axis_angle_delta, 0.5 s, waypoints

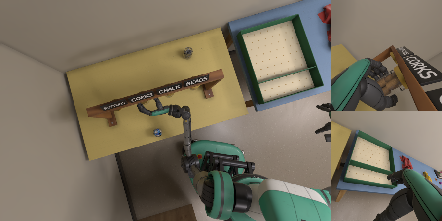R 446 -220 352, 0 0 -100, 100 0 0, 96, tips 15 -12 123, 21 106 124, 4 106 125, -13 107 122, -28 104 102. L 433 594 283, 61 79 8, 79 -62 -1, 50, tips 16 -15 124, 22 -80 125, 4 -80 125, -12 -80 122, -27 -78 109. Base. Camera 327 463 1247, 7 2 -100, 14 -99 -1

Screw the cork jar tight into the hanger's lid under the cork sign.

right position: 0.0 0.0 0.0
left position: 0.0 -0.1 -0.2; rotation: -0.92 0.32 -0.22 0.5; gripper: 5.6; thumb: 0.0 0.3 0.0; index: 0.0 -0.3 0.0; middle: 0.0 -0.3 0.0; ring: 0.0 -0.4 0.0; little: 0.0 -0.3 0.0
base: 0.0 0.0 0.0
